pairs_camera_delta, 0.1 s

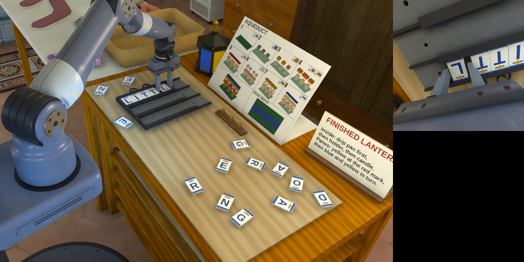R -125 -173 1519, -6 78 63, -79 34 -50, 41. Base. Camera 878, 6 -77 -64

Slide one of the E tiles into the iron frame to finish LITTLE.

position x=-1 y=-12 z=-16 rotation rx=-0.1 ry=-0.4 rz=-0.3 | base forward=+0 left=+0 turn_left=+0.0
